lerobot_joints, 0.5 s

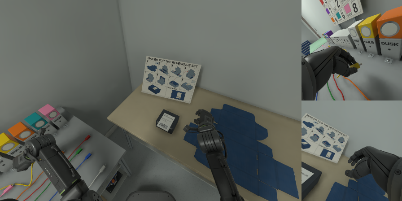R joints -12 14 -9 134 -23 -63 52, 463 -235 1015, 52 2 -85, 76 -48 45, 21, tips 12 23 105, 20 56 105, 5 56 105, -8 34 56, -18 33 50. L joints 3 -5 47 112 -45 -81 73, 286 553 926, 15 28 -95, 51 -84 -17, 7, tips 12 -29 104, 20 -48 105, 5 -50 105, -8 -36 46, -19 -35 43. Torso joints 844. Base. Head 0 48. Camera 130 0 1512, 67 0 -74, 0 -100 0
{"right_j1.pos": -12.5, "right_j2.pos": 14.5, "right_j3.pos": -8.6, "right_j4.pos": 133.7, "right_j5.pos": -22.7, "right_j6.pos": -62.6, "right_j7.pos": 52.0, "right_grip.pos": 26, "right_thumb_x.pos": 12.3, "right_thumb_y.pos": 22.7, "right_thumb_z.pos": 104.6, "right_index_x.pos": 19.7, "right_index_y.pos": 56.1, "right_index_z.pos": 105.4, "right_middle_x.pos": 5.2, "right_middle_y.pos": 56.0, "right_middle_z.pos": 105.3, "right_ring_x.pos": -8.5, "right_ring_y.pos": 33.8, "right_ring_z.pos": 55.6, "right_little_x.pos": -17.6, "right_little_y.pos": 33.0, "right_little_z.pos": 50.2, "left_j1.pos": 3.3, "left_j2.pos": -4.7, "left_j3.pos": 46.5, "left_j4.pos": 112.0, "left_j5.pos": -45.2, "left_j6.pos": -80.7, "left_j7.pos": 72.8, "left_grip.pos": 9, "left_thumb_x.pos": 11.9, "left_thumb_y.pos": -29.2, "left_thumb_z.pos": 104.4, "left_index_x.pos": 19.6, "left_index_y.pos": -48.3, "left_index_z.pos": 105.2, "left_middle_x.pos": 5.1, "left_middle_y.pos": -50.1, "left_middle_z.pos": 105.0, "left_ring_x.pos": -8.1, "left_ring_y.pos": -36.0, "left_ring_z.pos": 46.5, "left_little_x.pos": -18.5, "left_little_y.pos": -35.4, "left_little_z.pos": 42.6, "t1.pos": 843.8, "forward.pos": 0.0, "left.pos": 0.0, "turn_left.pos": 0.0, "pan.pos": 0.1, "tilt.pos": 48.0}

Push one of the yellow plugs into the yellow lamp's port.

{"right_j1.pos": -12.6, "right_j2.pos": 14.5, "right_j3.pos": -8.6, "right_j4.pos": 133.8, "right_j5.pos": -22.7, "right_j6.pos": -62.5, "right_j7.pos": 52.0, "right_grip.pos": 26, "right_thumb_x.pos": 12.3, "right_thumb_y.pos": 23.0, "right_thumb_z.pos": 104.7, "right_index_x.pos": 20.3, "right_index_y.pos": 55.7, "right_index_z.pos": 105.4, "right_middle_x.pos": 5.2, "right_middle_y.pos": 56.5, "right_middle_z.pos": 105.7, "right_ring_x.pos": -8.6, "right_ring_y.pos": 33.8, "right_ring_z.pos": 54.8, "right_little_x.pos": -17.2, "right_little_y.pos": 33.1, "right_little_z.pos": 50.3, "left_j1.pos": 25.1, "left_j2.pos": -4.5, "left_j3.pos": 63.3, "left_j4.pos": 99.6, "left_j5.pos": -60.1, "left_j6.pos": -82.4, "left_j7.pos": 79.0, "left_grip.pos": 0, "left_thumb_x.pos": 15.1, "left_thumb_y.pos": -53.9, "left_thumb_z.pos": 93.4, "left_index_x.pos": 17.3, "left_index_y.pos": -35.4, "left_index_z.pos": 99.5, "left_middle_x.pos": 4.5, "left_middle_y.pos": -38.4, "left_middle_z.pos": 99.2, "left_ring_x.pos": -8.2, "left_ring_y.pos": -36.2, "left_ring_z.pos": 46.3, "left_little_x.pos": -18.1, "left_little_y.pos": -34.7, "left_little_z.pos": 43.5, "t1.pos": 844.2, "forward.pos": 0.1, "left.pos": -0.3, "turn_left.pos": 0.0, "pan.pos": 0.1, "tilt.pos": 48.0}
